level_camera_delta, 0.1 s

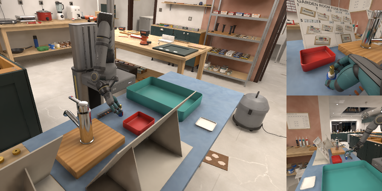R -89 524 801, 65 76 0, 0 0 -100, 18, tips 12 23 104, 20 53 105, 5 55 105. Base. Camera 560, 3 47 88, 100 -6 0

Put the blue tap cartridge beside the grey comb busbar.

R500500500500500500506t500497500i500503500m500503500 B500500500
